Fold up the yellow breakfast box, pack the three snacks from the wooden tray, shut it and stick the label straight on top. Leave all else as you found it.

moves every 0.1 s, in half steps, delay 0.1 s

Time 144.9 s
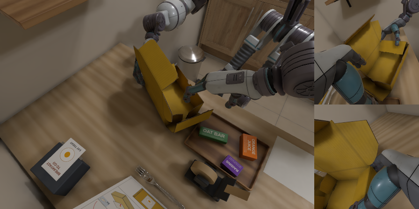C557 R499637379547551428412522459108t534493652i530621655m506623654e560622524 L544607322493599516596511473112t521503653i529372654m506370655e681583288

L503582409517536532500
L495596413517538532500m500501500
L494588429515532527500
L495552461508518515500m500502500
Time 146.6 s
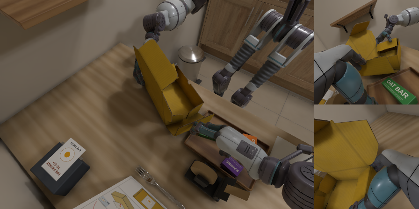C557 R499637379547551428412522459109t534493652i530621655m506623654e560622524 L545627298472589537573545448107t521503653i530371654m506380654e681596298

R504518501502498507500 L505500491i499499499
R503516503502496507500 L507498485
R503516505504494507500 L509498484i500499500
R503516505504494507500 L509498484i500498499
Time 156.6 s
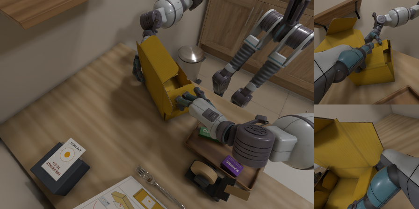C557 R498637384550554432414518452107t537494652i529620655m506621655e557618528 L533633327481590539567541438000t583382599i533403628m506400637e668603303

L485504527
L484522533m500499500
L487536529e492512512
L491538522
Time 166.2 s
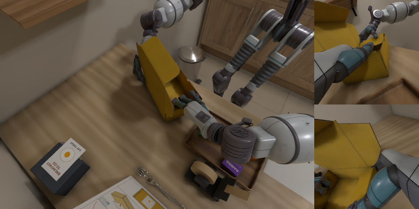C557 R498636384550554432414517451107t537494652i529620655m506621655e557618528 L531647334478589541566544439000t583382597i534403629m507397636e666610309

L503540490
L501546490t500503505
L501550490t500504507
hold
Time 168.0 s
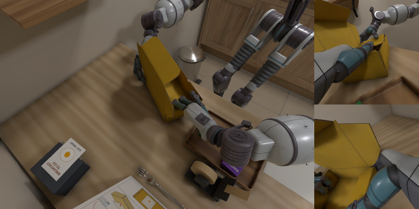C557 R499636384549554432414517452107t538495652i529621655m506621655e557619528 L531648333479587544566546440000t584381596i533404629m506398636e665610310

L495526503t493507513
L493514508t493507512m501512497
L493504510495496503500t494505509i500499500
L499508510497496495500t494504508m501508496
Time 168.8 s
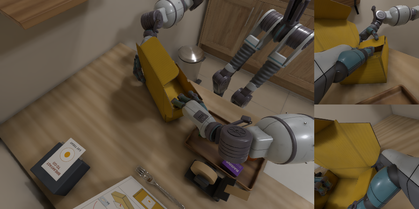C557 R498637383549554432414517452108t537492652i529620655m506621655e557619528 L532646336488588547570541442000t579387607i533403628m507405634e664609308

L509514490t501499498m500500501
L509510486t501499498m500500501
L507508483t502499498m500501501
L508508480t503499498m500502500e509490492
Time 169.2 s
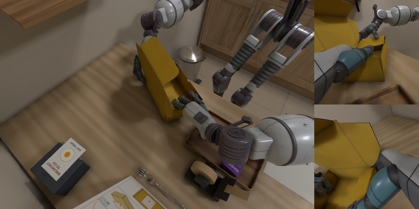C557 R498637383549554432414517452108t538492652i529620655m506620655e557619528 L534647335492588547572538442000t579385604i533403628m507399635e664608307

L506508479t503499497m500504500
L505508483
Lt501499497m499507499
Lm499508498
Lt501499498i500503500m498509498
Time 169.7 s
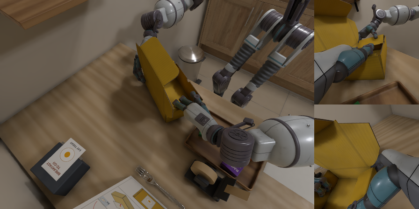C557 R498637383549554432414517452108t538493652i529620655m506621655e557618528 L534647333492588546571538441000t583383600i533401629m508395637e665607306

Lm498510498
L505506485i499503499m498511498
R496518507499496504500 L506504481i499503499
L505502478m499511497
R495518509 L505500478m499512497
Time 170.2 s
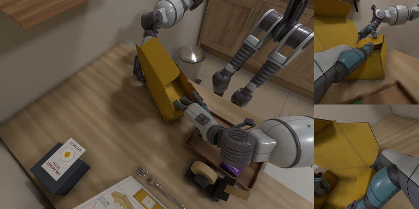C557 R498637383549554432414517452107t540493652i530620655m506621655e557619528 L535647333492588546571537440000t584382598i533402629m507396637e665606306

L504500480i500504499
Lm499512496
hold
hold
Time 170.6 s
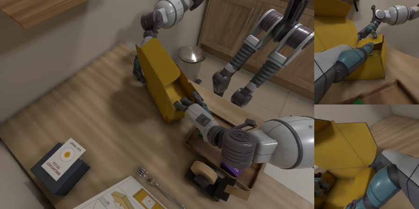C557 R498637383549554432414518452107t541494652i530620655m506621655e557619528 L535646332492589546571537440000t584382598i533403629m507398637e665606305

L503500482
L504502480i500502498
L504508480502494507500m499510496
L503516484498494512500
L502522486m499510496
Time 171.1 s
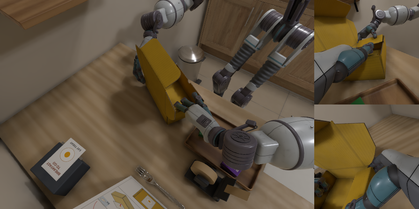C557 R498637383549554431414518452107t542494652i530621655m506621655e558619528 L535647331491589545570538440000t584382598i533403628m507399636e666606306

L502526488503496503500
L502530488
L503534490
L503540490t499501502i499502500
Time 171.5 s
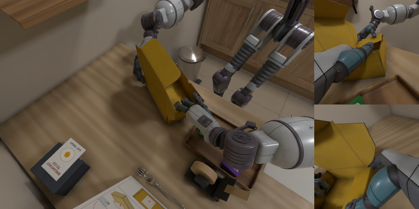C557 R498637383549554431414517452107t542495652i530621655m506622655e558619528 L535648331486589544568541439000t584382597i533403627m507399635e666607307

L503544490
Li499502501
L505542491t500502504i500501501
Lt500503505m500510499
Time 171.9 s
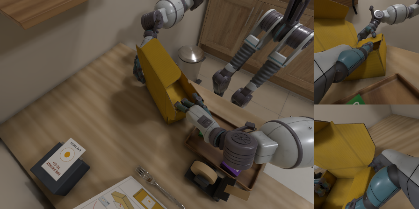C557 R499637384549553431414518452107t542496652i530622654m506623655e558618528 L534649331485588544568542440000t583381596i532404628m507399634e666608308

Lt499503505
R494514506501496504500t485502501i500498500 L505540491t498503505
R491508501506496495500t485501501m500498500 L503536497t497503506m499511500
R491502495509496484500t485499501i500499500m500499500 L499530502
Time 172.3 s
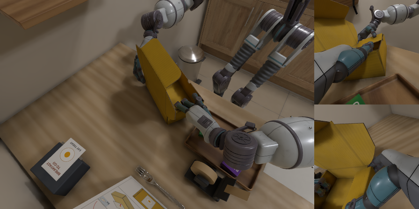C557 R499637384549554432414518452107t543496652i530622654m506623654e558619528 L534649331485588544568542440000t584381596i533404629m508398635e666608308

R488494490511496478500t486498501i500500501 L498526508
R491492487513496477500t488500501i500501500 L497524510i500499500
R494488486514498475500t487502500m500499500 L497524510501496496500t497502504
R494486486514498475500t487503500 Lt497501503m499506500
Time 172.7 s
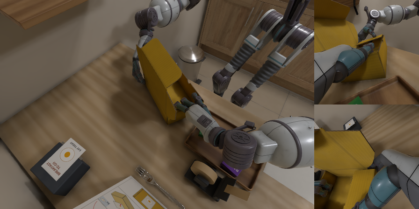C557 R498635382559550437419536453111t527491653i530622655m506623654e551617525 L534648332485588545568542441000t584384600i533404629m507403635e667609308

R488492490510490482500t490503500 L501524504m499504500
R485496495507480490500t495503500 Lt498500502m499503500
R481502500506476494500t498503501m500497501 Lm499502500
R478500504504476495500t500503501m500497501 Lt498500501m500501500
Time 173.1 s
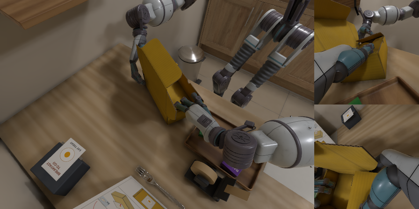C557 R496633381570547446428548450109t516494653i530622654m506623654e543614519 L534648332484587546569543442000t583384600i533403629m506403636e667609308

R479502514497478503500t502502501 Lt498499501
R477504528490482514500t503501501m500499500 L499524504m500501500
R478508545486494519500t503500500m500501499 Lt498499501m500501500
R476508559483504520500t503501500 Lt497500501m500501500
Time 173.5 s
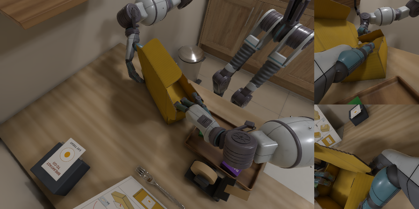C557 R492633386575549455434543438107t518495654i530622654m506621655e538611516 L534648332484587546569543442000t585383599i533403629m506401636e667609308

R472508579479510521500t503499500m500501500 Lt498500501m500501500
R466502592480512525500 Lt497500501m500501500
R483492576484498539500 Lm500501500
R506480548490482553500 Lt497500502m500501500
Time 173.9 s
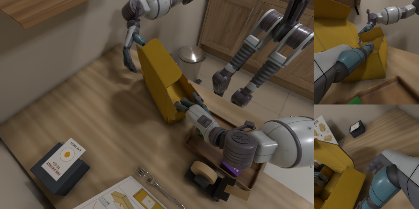C557 R486633402562554443425522438108t521494654i530622654m506622655e547611531 L534648332484587546569543442000t583382598i533403629m507400636e667609309

R522474530496472560500
R525474527498472560500 Lm500501500
R524478530496472561500
R525480533496472561500 Lm499501500
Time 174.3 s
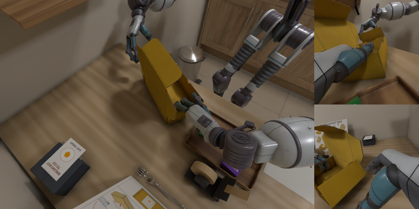C557 R490628409544576451436488424108t521494654i530622654m506622655e552607542 L534648332484587546569543442000t583382598i533403629m507399636e667609309

R527484535496472560500
R527494533496470560500
R524514530496470560500 Lt499501502
R520526525498474556500
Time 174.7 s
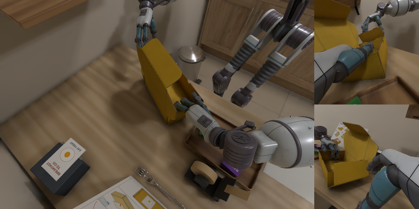C557 R494625417516588455464463414108t521494654i530622654m506622655e558604552 L534648332484587546569543442000t583382598i533403629m507398636e667609309

R510524514500484535500
R501512504
R496502499499498502500
R496502499 Lt499501503m500502500
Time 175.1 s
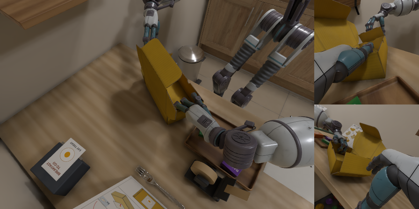C557 R496629420501589455482456412108t521494654i530622654m506622655e564603556 L534648332484587546569543442000t583382598i533403629m507398636e667609309

hold
hold
Rt521512502i501509497m500504500
Rt558545494i503525490m500517498
Rt570578472i505537481m500539491
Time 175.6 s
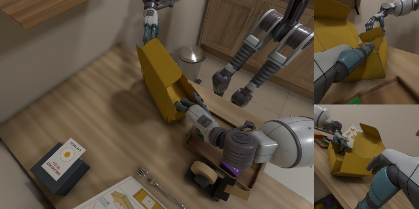C557 R496629420501589455482456412108t527496655i530625654m506623655e564603556 L534648332484587546569543442000t584382598i533403629m507398636e667609309

Rt543598449i506542471m500552480
Rt495589445m500543477
Rt476557463i502514487m500524482 Lt497501502
Rt485522484i501503496m500507493
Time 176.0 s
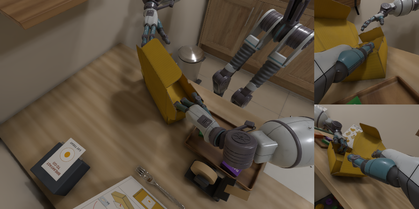C557 R496629420501589455482456412054t595602608i537672625m506679636e564603556 L534648332484587546569543442000t584382598i533403629m507398636e667609309

Rt494505497i500490507m501496502 Lt497501502
Rt501498502i498464518m501474515
Rt504495504i496441512m501445517 Lt498501503m500503500
Rt505494505i497445500m500434504 Lt498500503
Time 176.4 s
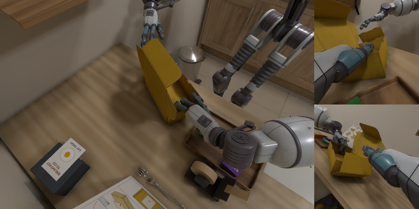C557 R496629420501589455482456412023t578625593i536660632m507676636e564603556 L534648332484587546569543442000t582382598i533403629m507398636e667609309

Rt504495504i498464491m500450492
Lt499501503
Ri500495497
hold
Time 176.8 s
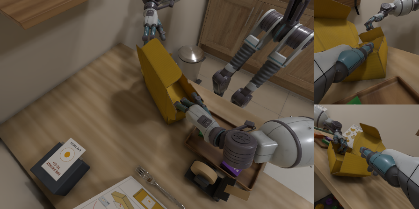C557 R496629420501589455482456412000t583619598i533601631m507606638e564603556 L534648332484587546569543442000t584382599i533403629m507399636e667609308

R497506495
R501522484501494498500
R503538470499488498500
R506544460498484499500
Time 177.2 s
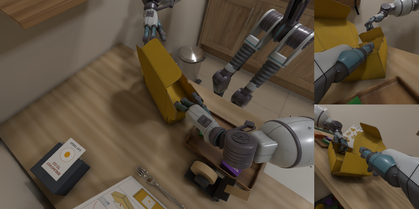C557 R496630419502589455483456412000t583618598i533601630m507605637e564604555 L534648332484587546569543442000t584382599i533403629m507399636e667609309

R507542456498482499500
R510530453498480499500 Lt497500502m499502500
R511518451499480498500
R514500448499484498500
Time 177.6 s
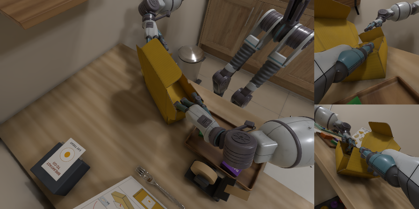C557 R498638410508588454494454411000t583618598i533601630m507605637e560609546 L534648332484587546569543442000t584382599i533403629m507399636e667609308

R514488446499488498500 Lt497501502
R522486442498492499500
R525494439 Lm500502500
R525510439 Lt498501502
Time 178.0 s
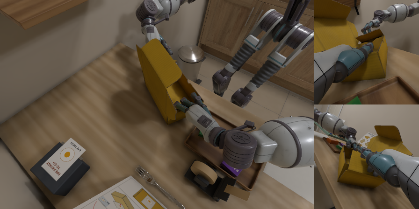C557 R502636399513588454502453412000t583618598i533601630m507604636e555612537 L534648332484587546569543442000t582382598i533403629m506399636e667609309

R524520442m500501502 Lt498500502
R513522464502500499500 Lt497500502
R510520482m501505506 Lt498500502
Lt499501502m500501500
